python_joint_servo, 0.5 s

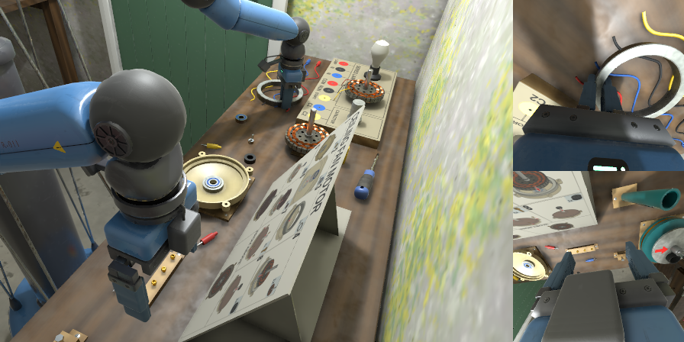R joints -4 3 110 0 -113 4, 441 -191 1002, 0 0 -100, 0 -100 0, 94. L joints 54 22 49 0 -72 -20, 352 586 814, -1 0 -100, -56 83 0, 15. Torso joints 832. Base. Camera 617 -396 1395, -25 72 -65, 92 38 8
right.servo_j([-0.067, 0.050, 1.922, -0.001, -1.972, 0.066])
right.gripper.move(0.094)
left.servo_j([0.936, 0.391, 0.852, -0.002, -1.248, -0.343])
left.gripper.move(0.015)
torso.move(0.832)
base.move(0.000, 0.000, 0.000)

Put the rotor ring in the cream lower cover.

right.servo_j([-0.062, 0.048, 1.924, 0.001, -1.971, 0.062])
left.servo_j([0.923, 0.318, 1.051, -0.001, -1.370, -0.317])
left.gripper.move(0.000)
